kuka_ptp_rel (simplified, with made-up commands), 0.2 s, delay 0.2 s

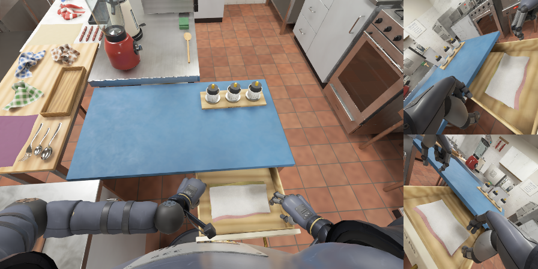R joints -56 25 9 118 64 -21 -50, 227 -287 902, 18 8 -98, 91 36 20, 36, tips 15 22 125, 24 74 126, 7 72 126, -10 40 66, -21 39 59. L joints 30 30 -96 118 -10 -69 70, 288 -7 925, 4 -2 -100, -85 53 -4, 21, tips 15 -22 125, 15 -72 125, 7 -43 74, -10 -41 65, -21 -39 59. Torso joints 913. Base. Head -5 58. Camera 119 -6 1610, 53 -5 -85, -9 -100 0

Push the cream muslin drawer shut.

R: PTP_REL {A1 -1.19, A2 9.67, A3 -10.57, A4 -1.15, A5 -4.75, A6 17.77, A7 9.25}
R: GRIP(32.7)
R: SET_middle({middle_x 0.0, middle_y -1.0, middle_z 0.0})
L: PTP_REL {A1 -0.05, A2 2.53, A3 -0.21, A4 2.72, A5 -1.22, A6 -0.48, A7 0.75}
L: GRIP(20.5)
SET_torso({t1 -0.9})
